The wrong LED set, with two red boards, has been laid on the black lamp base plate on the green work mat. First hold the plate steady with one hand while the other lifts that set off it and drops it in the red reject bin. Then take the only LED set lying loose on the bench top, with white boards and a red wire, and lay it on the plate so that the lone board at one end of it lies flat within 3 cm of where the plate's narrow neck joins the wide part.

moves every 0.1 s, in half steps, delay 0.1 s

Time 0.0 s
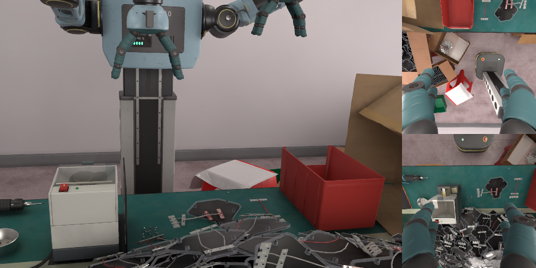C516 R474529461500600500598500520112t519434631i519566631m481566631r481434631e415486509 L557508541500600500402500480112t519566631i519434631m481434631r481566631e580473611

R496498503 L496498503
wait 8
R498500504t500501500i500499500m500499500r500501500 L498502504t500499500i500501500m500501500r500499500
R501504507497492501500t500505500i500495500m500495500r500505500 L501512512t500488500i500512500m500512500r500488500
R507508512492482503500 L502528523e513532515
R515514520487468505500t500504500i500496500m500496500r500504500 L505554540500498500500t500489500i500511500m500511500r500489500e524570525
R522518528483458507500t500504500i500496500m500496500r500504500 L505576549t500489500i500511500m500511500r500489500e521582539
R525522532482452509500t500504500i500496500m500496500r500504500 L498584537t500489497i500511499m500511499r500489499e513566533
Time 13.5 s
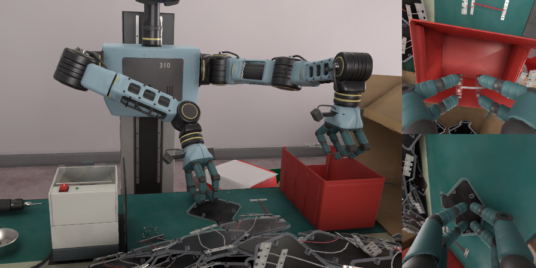C516 R509607478528578445465562570003t519490631i519509631m481510631r481490631e423536508 L587579476499600500467500594025t519521609i519479609m481476609r481522609e569539549

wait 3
Ri500514504
hold
hold
L498500499
L496500498
hold
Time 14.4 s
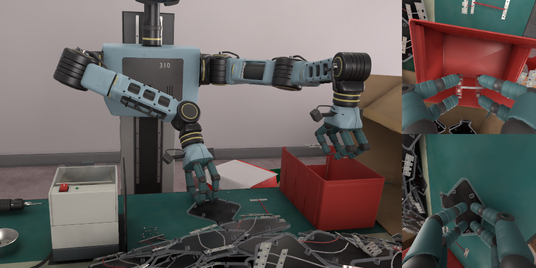C516 R509607478528578445465562570004t519490631i519510631m481510631r481490631e423536508 L587579476500600499467501594025t519521609i519479609m481476609r481522609e569539549

hold
Ri500514505
Rm500514504
hold
Lt500498499i500504498m500504498r500496498
R499510502502500501500i500514504 L499498502t500500501i500499500m500499500r500501500
Lt500502500i500498500m500498501r500502500
L499496502t500504501i500496501m500497502r500504501
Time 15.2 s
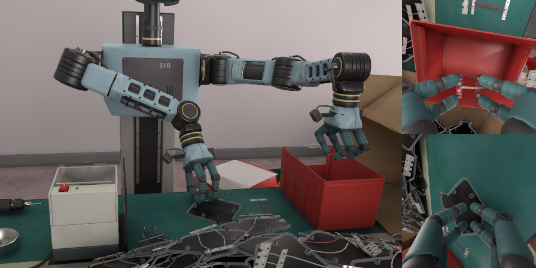C516 R509607478528578444465562570004t519490631i519510631m481510631r481490631e423536508 L587579476500600499467501594025t519521609i519479609m481476609r481522609e569539549

Ri500513504 L492496498i500496501m500498501r500503501
L478498494500502500500t500503501
R497504505 L454500485500504500500
R494492508 L425500475502506501500t500501500i500499500
R486468515m500513503 L403500467502506501500
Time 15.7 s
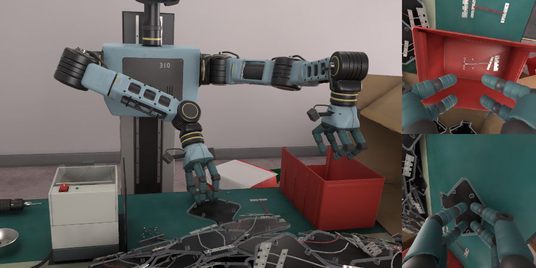C516 R509607478527579445465562570004t519490631i519510631m481510631r481490631e423536508 L584579475500600499468501595034t519525610i519475610m481474610r481525610e568539549

R471438524 L388498464500508500500
R445412527t500489500i500519499m500517499r500489500e445440500 L384502465500508500500
R415400530t500477500i500517497m500516497r500477500 L384510465499510502500
R387406528t500474500i500515496m500515497r500474500 L394530467499508502500
R366418525i500508497m500509498 L407554471499508502500
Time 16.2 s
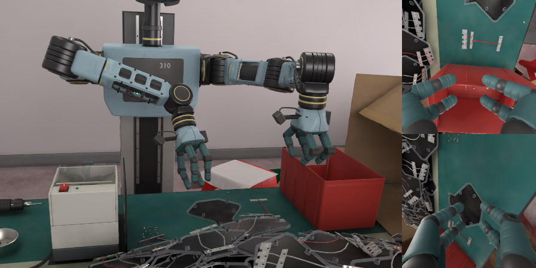C516 R502595482528579445465562570034t519480632i519530634m481529633r481481632e414527508 L563579467500600500473500596035t519526610i519475610m481474610r481525610e561539542

R355430521 L429580477500506500500
R351436520e347470542 L453598487
R359442517e355480553 L474602494
R379450517 L489592499
R407462513 L496572503
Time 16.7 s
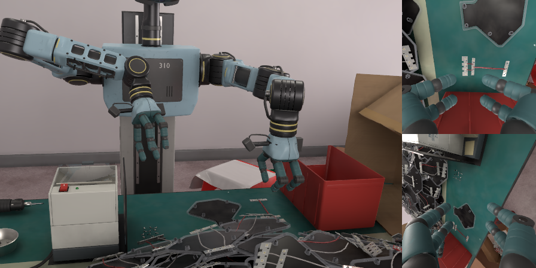C516 R473579485528578445465562570060t519462631i519538631m481538631r481463631e383519514 L549596462500600501477499597035t519526610i519475610m481474610r481525610e554546538

R436472509 L499550502
R462484506 L501530503
R480492506
hold
hold
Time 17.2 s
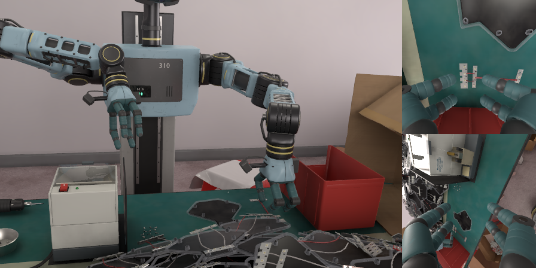C516 R459574487528579445465562570060t519462631i519538631m481538631r481463631e368519521 L548607462500600501477499597035t519526610i519475610m481474610r481525610e554551538

hold
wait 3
L500498504
hold
hold
hold
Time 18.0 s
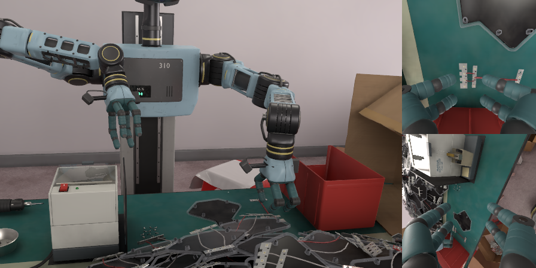C516 R459574487528579445465561571060t519462631i519538631m481538631r481463631e368519522 L548607462500600500477500597035t519526610i519475610m481474610r481525610e554551539

L501514503
L500528500
L500538500
L499540502
L499534502
L501524503
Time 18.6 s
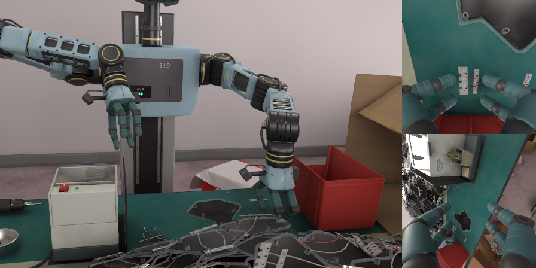C516 R459574487528579445465561571060t519462631i519538631m481538631r481463631e368519521 L548612462500600501477499597035t519526610i519475610m481474610r481525610e553553538

hold
hold
hold
Lt500496499i500504499m500504499r500496499
hold
Lt500496499i500504499r500496499
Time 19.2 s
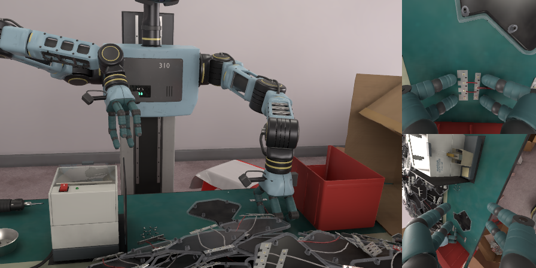C516 R459574487528579445465561571060t519462631i519538631m481538631r481463631e368519521 L548615462500600500477500597031t519524609i519476609m481476609r481524610e553554538

Lt500495500i500505500m500505500r500495500
Lt500495500i500505500m500505500r500495500
Lt500495500i500505500m500505500r500495500
Lt500495500i500505500m500505500r500495500
Lt500499499i500501499m500501499r500499499
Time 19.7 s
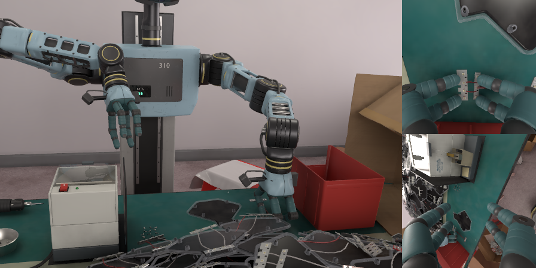C516 R459574487528579445465561571060t519462631i519538631m481538631r481463631e368519521 L548615462500600500477500597022t519519610i519480610m481481609r481518609e553554538

Lt500498498i500504497m500504497r500496497
Lt500496497i500507496m500507496r500494496
Lt500495497i500508496m500507496r500493496
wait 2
L498496504
L498486504500498500500
L499466502500486500500
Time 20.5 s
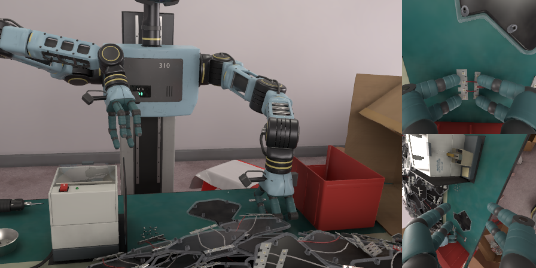C516 R459574487528579445465561571060t519462631i519538631m481538631r481463631e368519521 L548615462500600500477500597022t519519609i519480609m481481609r481518609e553554538

R499498502 L498446504500466500500
L495428506500432500500
L487420509500398500500
L468428520500378500500
L452444530500368500500e518496509
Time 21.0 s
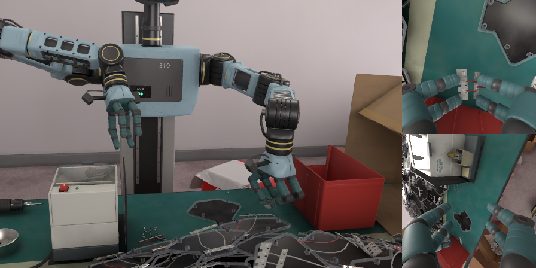C516 R459574487528579445465561571060t519462631i519538631m481538631r481463631e368519522 L547602462500600500438500579022t519519609i519480609m481481609r481518609e555550539

L436466541500366500500
L427482545500364500500
L424492548502364501500
L422496547502362501500
L422500547501364503500
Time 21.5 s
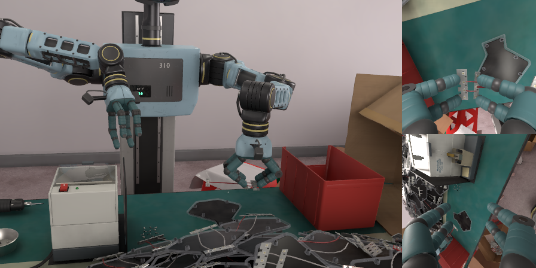C516 R459574487528579445465561571060t519462631i519538631m481538631r481463631e368519522 L533596470500600500400500492022t519519609i519480609m481481609r481518609e560551542

L422500547502364501500
L422502547502364501500
L422506547502364501500
L428520543500364500500
L437538539500366500500
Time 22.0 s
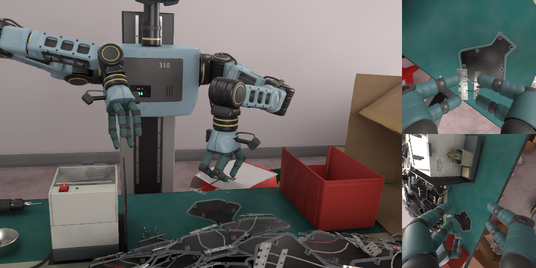C516 R459574487528579445465561571060t519462631i519538631m481538631r481463631e368519521 L517597480500600500452500412022t519519609i519480609m481481609r481518609e559555542

L456552528500374500500
L474558517501388503500
L489550508501414503500
L496536505500442500500
L499518502500468500500
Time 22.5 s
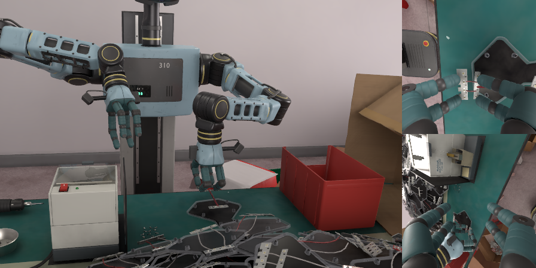C516 R459574487528579445465561571060t519462631i519538631m481538631r481463631e368519521 L509607484500600500531500405022t519519609i519480609m481481609r481518609e557562543

hold
hold
hold
hold
L502506501
L502512501500502500500
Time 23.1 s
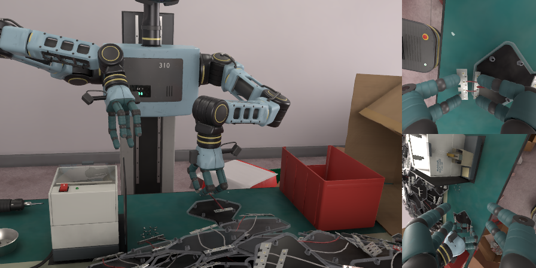C516 R459574487528579445465561571060t519462631i519538631m481538631r481463631e368519521 L509609484500600500540500408022t519519609i519480609m481481609r481518609e557564543

L502518501
L500518500500504500500
L500514500
L499510502
hold
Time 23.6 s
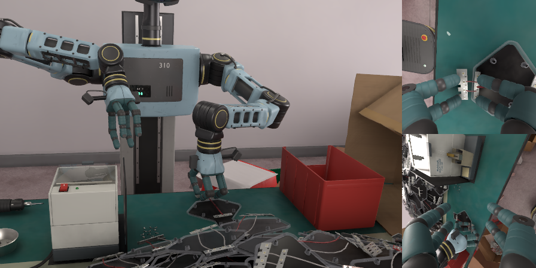C516 R459574487528579445465561571060t519462631i519538631m481538631r481463631e368519521 L510613484500600500538501408022t519519609i519480609m481481609r481518609e557565543

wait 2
Lt500497498i500506497m500506497r500495497
Lt500499499i500502499m500502499r500498499
Lt500501500i500499500m500499500r500501500
Lt500503500i500496500m500496500r500504500
Lt500504500
Lr500504500
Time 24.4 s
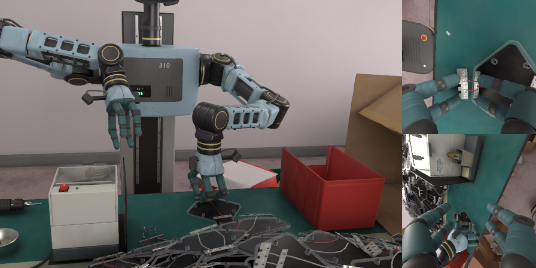C516 R459574487528579445465561571060t519462631i519538631m481538631r481463631e368519521 L510613484500600500538500408024t519520609i519479609m481480609r481519609e557565544

Lt500502500i500499500
hold
hold
L501490503
L501476503
L501452503
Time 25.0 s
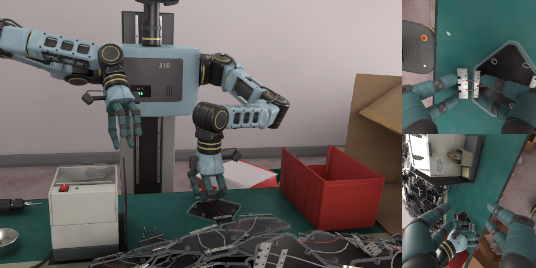C516 R459574487528579445465561571060t519462631i519538631m481538631r481463631e368519521 L510612484500600500538500408030t519523609i519477609m481477609r481523609e557565544

L502430505t500504502i500497502m500496502r500504502
L509400513t500515513i500483515m500483515r500517515e514448493
L518380526t500524520i500475521m500475521r500525521e530422501
L529372545t500536518i500463518m500463518r500537518e548400516
L539378558t500526510i500474510m500474510r500526510e556400531
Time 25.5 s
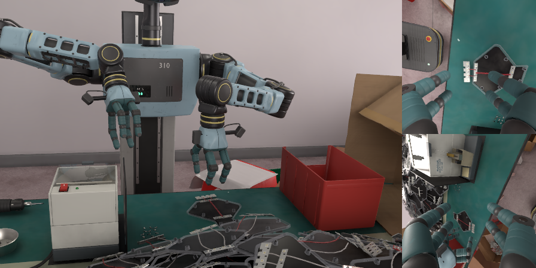C516 R459574487528579445465561571060t519462631i519538631m481538631r481463631e368519521 L511594486500600500538500408068t519543626i519458626m481459626r481541626e560557543

Re503500499 L535406557i500481502m500481502r500519502e549414537
L528436544t500506500e537438533
L516466527t500503499e521464521
L509484513i500499500
hold
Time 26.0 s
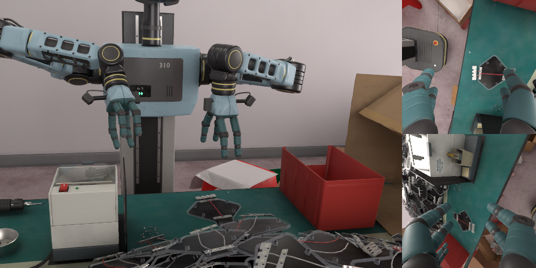C516 R459574487528579445465561571060t519462631i519538631m481538631r481463631e368519521 L517578495500600500538500408112t519565631i519434631m481434631r481566631e569541549

hold
L499498502
hold
hold
hold
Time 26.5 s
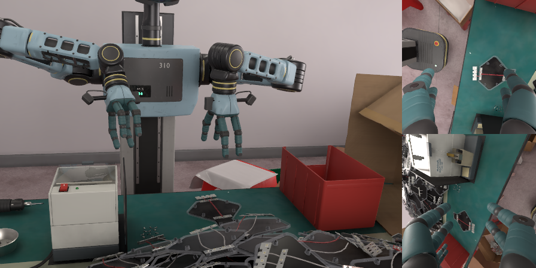C516 R459574487528579445465561571060t519462631i519538631m481538631r481463631e368519522 L518578496500600500538500408112t519566631i519434631m481434631r481566631e569540549

hold
hold
hold
hold
hold
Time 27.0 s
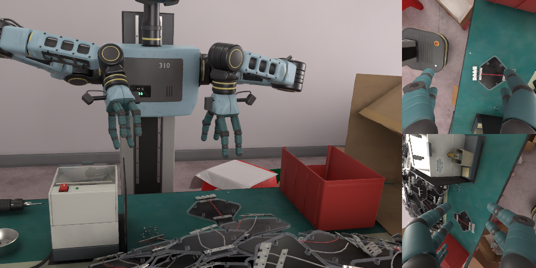C516 R459574487528579445465561571060t519462631i519538631m481538631r481463631e368519522 L517578496500600500538500408112t519566631i519434631m481434631r481566631e569540549

done
